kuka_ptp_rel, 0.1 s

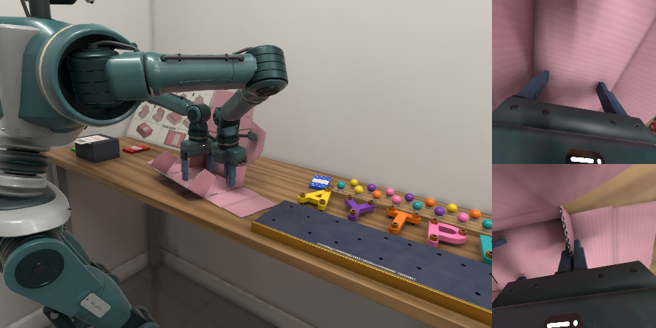R joints 98 35 -122 104 81 -59 73, 460 -155 34, 15 0 -99, -2 -100 0, 3. L joints 78 12 -98 84 79 -78 -18, 447 -4 15, 0 -1 -100, -100 2 0, 91. Torso joints 399. Base. Camera -203 -842 408, 69 65 -31, 70 -71 7

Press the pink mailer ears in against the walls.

R: PTP_REL {A1 0.18, A2 0.25, A3 -0.06, A4 0.53, A5 -0.30, A6 0.02, A7 0.36}
R: GRIP(0.0)
L: PTP_REL {A1 1.45, A2 0.47, A3 1.08, A4 1.68, A5 0.92, A6 -1.67, A7 0.30}
L: GRIP(50.6)
